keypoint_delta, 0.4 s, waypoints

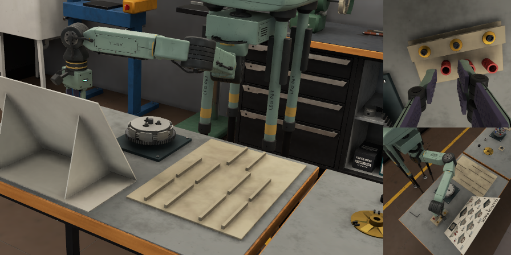R -321 585 1478, 0 100 0, -73 0 68, 28. Base. Camera 655, 2 38 92, 100 -5 0

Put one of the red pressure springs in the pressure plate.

R504531501502500503497500496
